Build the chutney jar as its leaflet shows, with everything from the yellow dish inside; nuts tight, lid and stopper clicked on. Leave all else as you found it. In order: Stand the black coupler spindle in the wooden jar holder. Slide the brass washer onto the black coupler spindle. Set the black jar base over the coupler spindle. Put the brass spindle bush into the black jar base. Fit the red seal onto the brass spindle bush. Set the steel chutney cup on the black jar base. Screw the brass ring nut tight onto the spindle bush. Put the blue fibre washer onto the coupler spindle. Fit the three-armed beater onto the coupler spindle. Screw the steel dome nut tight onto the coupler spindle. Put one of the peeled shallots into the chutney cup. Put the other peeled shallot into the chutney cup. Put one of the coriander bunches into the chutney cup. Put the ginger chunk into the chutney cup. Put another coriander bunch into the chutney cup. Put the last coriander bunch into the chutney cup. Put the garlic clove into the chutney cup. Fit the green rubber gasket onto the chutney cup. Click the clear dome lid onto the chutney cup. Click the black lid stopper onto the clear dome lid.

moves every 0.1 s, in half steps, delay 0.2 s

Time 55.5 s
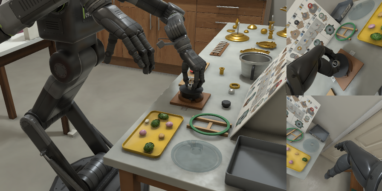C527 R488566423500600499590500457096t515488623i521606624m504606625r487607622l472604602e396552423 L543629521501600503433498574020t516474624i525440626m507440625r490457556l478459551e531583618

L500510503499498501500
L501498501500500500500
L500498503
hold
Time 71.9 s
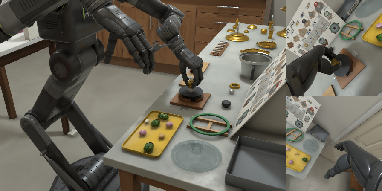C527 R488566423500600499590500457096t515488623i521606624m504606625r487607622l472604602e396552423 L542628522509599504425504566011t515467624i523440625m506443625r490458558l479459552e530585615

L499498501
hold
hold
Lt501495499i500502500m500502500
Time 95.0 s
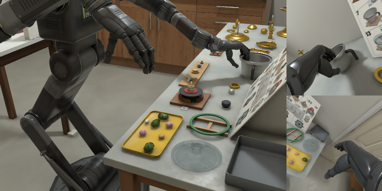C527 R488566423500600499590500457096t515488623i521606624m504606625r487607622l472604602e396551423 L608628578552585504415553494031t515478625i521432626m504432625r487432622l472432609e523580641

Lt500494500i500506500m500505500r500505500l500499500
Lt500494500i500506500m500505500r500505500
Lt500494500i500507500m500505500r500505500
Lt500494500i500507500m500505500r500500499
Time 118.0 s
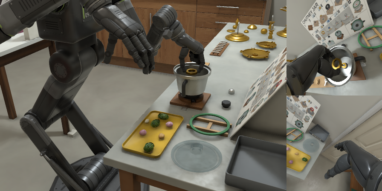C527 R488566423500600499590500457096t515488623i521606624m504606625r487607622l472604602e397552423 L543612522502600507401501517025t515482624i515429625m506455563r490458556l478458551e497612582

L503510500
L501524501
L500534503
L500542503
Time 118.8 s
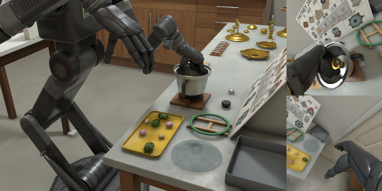C527 R488566423500600499590500457096t515488623i521606624m504606625r487607622l472604602e397552423 L544623522502600507401501517025t515482624i515429625m506455563r490458556l478458551e493615586

L501510501
L501504501
hold
L501500504
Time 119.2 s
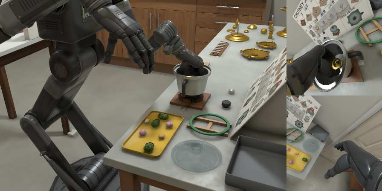C527 R488566423500600499590500457096t515488623i521606624m504606625r487607622l472604602e397552423 L544626522502600507401501517025t515482624i515429625m506455563r490458556l478458551e492616588

L499500504t499491499r500499500
L497500503
L497500500
hold
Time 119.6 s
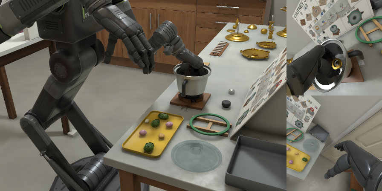C527 R488566423500600499590500457096t515488623i521606624m504606625r487607622l472604602e397552423 L544627522502600507401501517025t514482624i515429625m506455563r490457556l478458551e492616588

L501500499
hold
L504500501t502491499
hold
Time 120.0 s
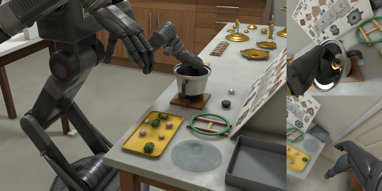C527 R488566423500600499590500457096t515488623i521606624m504606625r487607622l472604602e397552423 L544627522502600507401501517025t514482624i515429625m506455563r490457556l478458551e492616588

L501500504
L499500504
L497500506
L497500503
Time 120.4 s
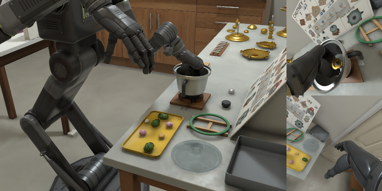C527 R488566423500600499590500457096t515488623i521606624m504606625r487607622l472604602e397552423 L544627522502600507401501517025t515482625i515429625m506455563r490457556l478458551e492616588

hold
L499500499
L501500499
hold
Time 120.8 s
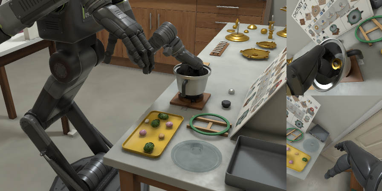C527 R488566423500600499590500457096t515488623i521606624m504606625r487607622l472604602e397552423 L543628522502600507401501517025t515482625i515429625m506455563r490457556l478458551e492616588

L504500501
hold
L500500503
L500502503
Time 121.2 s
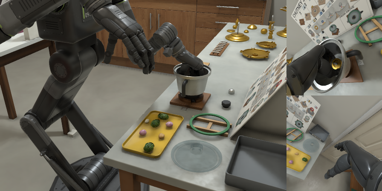C527 R488566423500600499590500457096t515488623i521606624m504606625r487607622l472604602e397552423 L544628522502600507401501517025t515482625i515429625m506455563r490457556l478458551e492616588

L500504503
hold
hold
L501500501500504500500t500489498i501510498
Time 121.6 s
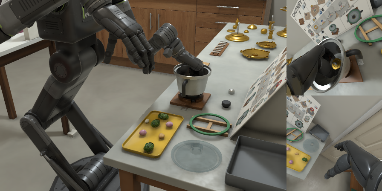C527 R488566423500600499590500457096t515488623i521606624m504606625r487607622l472604602e397552423 L544629522502600507401501517025t515482625i515429625m506455563r490457556l478458551e491616588

L501500501500510500500t500485497i501513497
L500500503500518500500i502514497
L501498501500530500500e531492540
L501500501500560500500e565480576
L500500500500592500500
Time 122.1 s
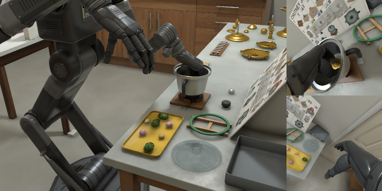C527 R488566423500600499590500457096t515488623i521606624m504606625r487607622l472604602e397552423 L543629522503600507403501526024t515481624i515429625m506455563r490457556l478458551e494616592

L499500501499608501500
L499498501499614501500
L497500503499614501500
L497500503499616501500
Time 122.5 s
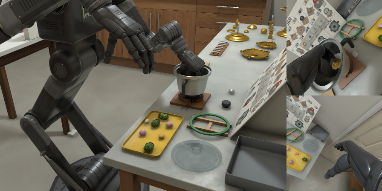C527 R488566423500600499590500457096t515488623i521606624m504606625r487607622l472604602e397552423 L543629521506600504436501577025t514482624i516429625m506455563r490457556l478458551e507610610

L497500503497616503500
L500498503497614503500
L500498503499614501500
L499500504499614501500
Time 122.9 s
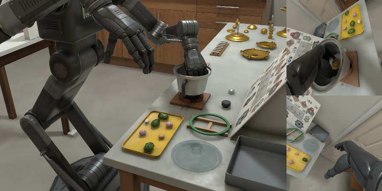C527 R488566423500600499590500457096t515488623i521606624m504606625r487607622l472604602e397552423 L543629521507600499511500599025t514482624i516429625m506455563r490457556l478458551e519599615

L497500503500616503500
L499498504500614503500
L499498504500612500500t501485497
L499498504500614500500e527444405
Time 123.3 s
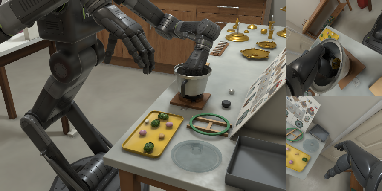C527 R488566423500600499590500457096t515488623i521606624m504606625r487607622l472604602e397552423 L543629522504600494578501562025t514482624i516429625m506455563r490457556l478458551e528590602

L497498503500616500500e530424405
L500498503501614501500e527410411
L501498504500614500500e521404414
L501498504501614499500e508412418
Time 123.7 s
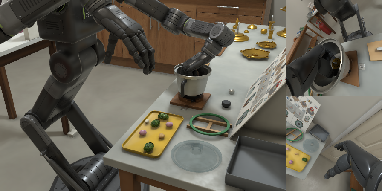C527 R488566423500600499590500457096t515488623i521606624m504606625r487607622l472604602e397552423 L542629522499600492600501498025t515482624i516429625m506455563r490457556l478458551e532581588

L503498503501612499500e497430429
L503498503501606499500e493448445
L501498504500568500500
L501498504500530500500
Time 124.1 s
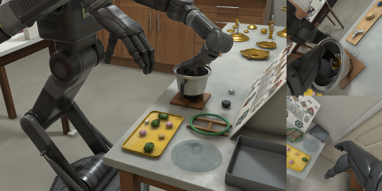C527 R488566423500600499590500457096t515488623i521606624m504606625r487607622l472604602e397552423 L543629522494600496562501421024t515481624i516429625m506455563r490457556l478458551e535562570

hold
hold
hold
L499498501500496500500t501493499i501507499
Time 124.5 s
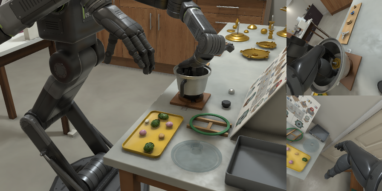C527 R488566423500600499590500457096t515488623i521606624m504606625r487607622l472604602e397552423 L543629522493600498544501410024t515481624i515429625m506455563r490457556l478458551e534560569

L499498501500490500500t501500500i500501500
L499498501500482500500t500501500i500499500
L499498501500470500500t500502500i500499500
L497500503499438499500t500502500i500498500
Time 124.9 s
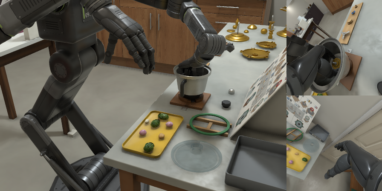C527 R488566423500600500590500457096t515488623i521606624m504606625r487607622l472604602e397552423 L543629522493600498548501412026t514482624i516428626m506455563r490457556l478458551e534561570

L497498503499406499500t500503500i500498500e516514547
L497498503500388500500i500498500
L499498501500384500500t501501500i500497500m500501503r500501502l500501502
L499500501499384501500t501499500m500501507r500503504l500501503e520518602
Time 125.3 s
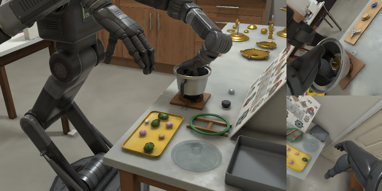C527 R488566423500600500590500457096t515488623i521606624m504606625r487607622l472604602e397551423 L543629522496600495583501445030t514485624i515425626m506455563r490457556l478458551e537564578

L497498500499384501500m500502507r500503505l501502506
L497496500499384501500m500500506r500501506l500501504
L497496500497382500500m500500505r500500504e501508617
L500498500497388500500r500499503l500500502
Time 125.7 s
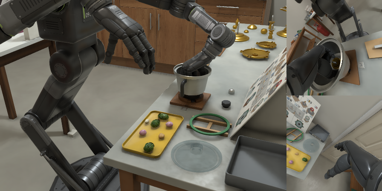C527 R488566423500600500590500457096t515488623i521606624m504606625r487607622l472604602e397552423 L543629522501600494597501523030t515485624i515423626m506457570r490460561l478460555e540567599

L500498500497394500500r500500502
L497498500499402499500r500500502
L497498500499414499500l500500502
L497498500497424500500
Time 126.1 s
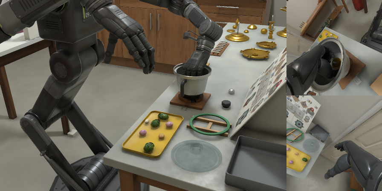C527 R488566423500600500590500457096t515488623i521606624m504606625r487607622l472604602e396552423 L543629522505600496562500579030t515484624i515423626m506457574r490459564l478460557e539567614

L499498501497426500500r500500501
L499498501497424500500l501501501
L500498500500424500500
L500498500500418500500
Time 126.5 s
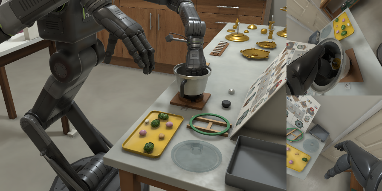C527 R488566423500600500590500457096t515488623i521606624m504606625r487607622l472604602e396552423 L543629521507600499503501600030t515484624i515422626m506457574r490460566l478460559e538566622

L503498500500406500500
L504498501499394499500
L504498501500386497500
L501498501501384499500
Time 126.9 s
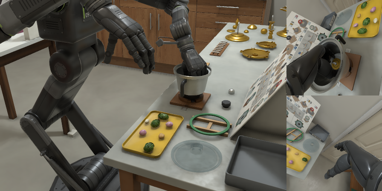C527 R488566423500600499590500457096t515488623i521606624m504606625r487607622l472604602e396552423 L543629522506600503446500584030t515484624i515422626m506457574r490460566l479461560e535576618

L501500501501382499500e479550397
L500500503501402499500
L500498503503446500500
L500500506503482500500t500499501
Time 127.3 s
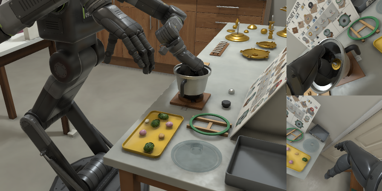C527 R488566423500600499590500457096t515488623i521606624m504606625r487607622l472604602e396552423 L544629522503600505402501520030t515485624i515422626m506457574r490460566l479461560e531586601

hold
Lt500499500
L499498501
Lt500498500
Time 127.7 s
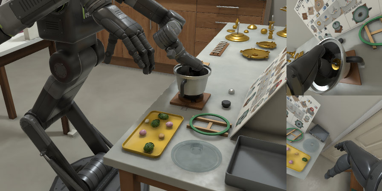C527 R488566423500600499590500457096t515488623i521606624m504606625r487607622l472604602e397552423 L544629522502600507400501505031t515485625i515422626m506457574r490460566l479461560e530587599

L499498499
hold
L499498501
hold
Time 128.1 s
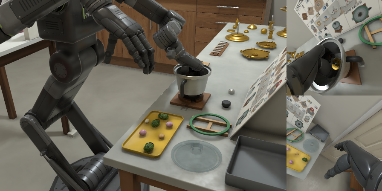C527 R488566423500600500590500457096t515488623i521606624m504606625r487607622l472604602e397552423 L544629522502600507400501505030t515484625i515422626m506457574r490460566l479461560e530587598

Lt500499499
hold
Li499503500
L501498501500504500500i499505500
L501498501500508500500t500500501i500505500
L499498501500516500500t500497500
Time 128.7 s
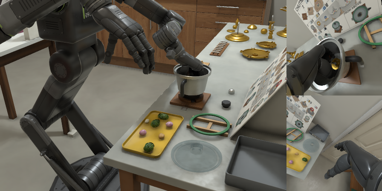C527 R488566423500600500590500457096t515488623i521606624m504606625r487607622l472604602e397552423 L543629522502600507400501506028t515484624i515425626m506457574r490460566l479461560e530587598

L499498501500528500500t501492500i501506499m500500499r500500498l500499498
L499498501499560501500t501487498i501510498m500500497r500500497l501500497e517474554
L500498503499592501500t501486498i502512497
L499500504500612500500t500484497i502514497m500500497r500500497l501500497
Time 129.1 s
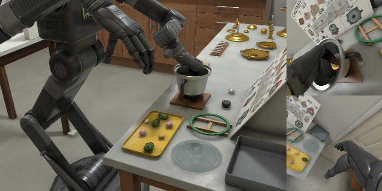C527 R488566423500600500590500457096t515488623i521606624m504606625r487607622l472604602e397552423 L543629521503600507404501528025t516482625i515428625m506457573r490460565l479461558e532585604

L499498504500616500500i501514497m500500497r500500497e518442583
L497498503499614501500t499484497m500500497l500500498
L499500501497614503500m500500497r500500497l500500498e530404538
L499498501497596503500i502514497m500500497l500500498e535390507
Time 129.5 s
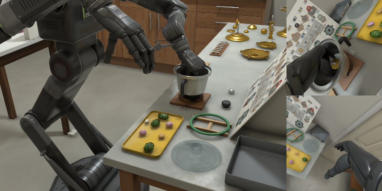C527 R488566423500600499590500457096t515488623i521606624m504606625r487607622l472604602e397552423 L543629521507600504452500588023t516481624i515428625m506457569r490460561l479461555e536574620

L503496503497578500500e530404490
L503498503499566501500t499484497m500500497r500499497l500499498
L504498501499566501500e510470479
L503498500499566501500
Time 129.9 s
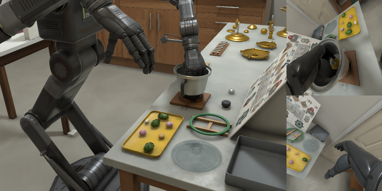C527 R488566423500600499590500457096t515488623i521606624m504606625r487607622l472604602e397552423 L542629522507600499510500600024t516481624i515429625m506457565r491460559l479460553e541556620

L503498500499570501500m500499499r499499499l500499499
L501498501499572501500
L501498501499588501500
L501498501500604500500t498484497m500499499r500499499l500499499e503520418
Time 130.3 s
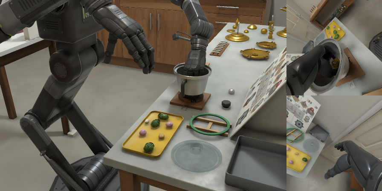C527 R488566423500600499590500457096t515488623i521606624m504606625r487607622l472604602e396552423 L542629522505600496554501584024t516481624i515429625m506456563r490459557l478459551e541559615

L500498500500614500500
L500498500500618500500e496502383
L500498500499618501500
L500498500501618501500e480490378
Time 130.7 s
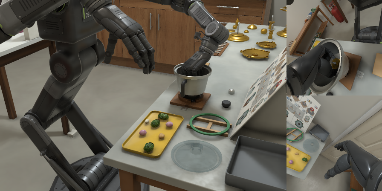C527 R488566423500600499590500457096t515488623i521606624m504606625r487607622l472604602e397552423 L543629522501600493597500524024t516481624i515429625m506455563r490458556l478458551e541562597

L499498499501618501500
L499496499501618499500
L499498499500618500500e473482419
L500498500501614499500
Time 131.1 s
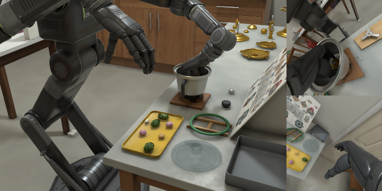C527 R488566423500600499590500457096t515488623i521606624m504606625r487607622l472604602e397552423 L543629522495600494584501446024t516481624i515428625m506455563r490458556l478458551e537560576

L497496500503576500500
Lt497486497r500499500
L496498501500508500500
hold
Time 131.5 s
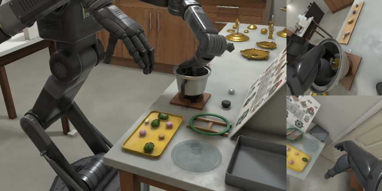C527 R488566422500600500590500457096t515488623i521606624m504606625r487607622l472604602e396552423 L543629522493600498545501411024t516481624i515428625m506455563r490458556l478458551e535557568

hold
hold
L496496499500496500500t499492499i501508499
L496496499500492500500t500499500i500501500
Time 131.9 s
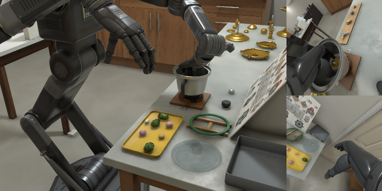C527 R488566423500600499590500457096t515488623i521606624m504606625r487607622l472604602e396551423 L543629523493600498544501410024t515481624i515428625m506455563r490457556l478458551e535557568

L496498501500484500500t500501500i500499500
L496498501500470500500t500502500i500499500
L496498501500436500500t500502500i500499500e508508523
L497498503500404500500t500503500i500498500
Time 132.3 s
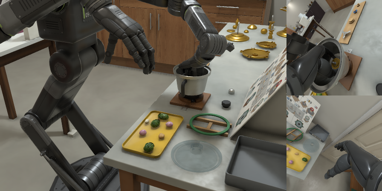C527 R488566423500600500590500457096t515488623i521606624m504606625r487607622l472604602e396551423 L543629522494600497554501416027t515482624i516426626m506455563r490457556l478458551e535558569

L499498501499388501500i500498500
L497498503499384501500e525514588
L497498503499384501500i500498500m500501503r500501502l500501501
L499498501500382500500t500499500m500501506r500503503l500501503e520504610
